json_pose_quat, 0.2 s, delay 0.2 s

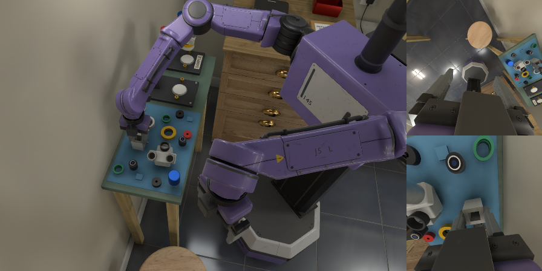R 569 -360 52, 0 0 -100, 73 -68 0, 41. L 576 113 405, 0 0 -100, 0 -100 0, 94. Camera 749 259 1012, -34 -44 -83, -85 53 6
{"right": {"position": [0.569, -0.360, 0.052], "rotation": [0.001, 0.918, 0.397, 0.000], "gripper": 0.041}, "left": {"position": [0.576, 0.113, 0.405], "rotation": [0.000, -1.000, 0.000, 0.000], "gripper": 0.094}}

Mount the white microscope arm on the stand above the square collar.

{"right": {"position": [0.568, -0.360, 0.069], "rotation": [0.000, 0.919, 0.395, 0.000], "gripper": 0.031}}
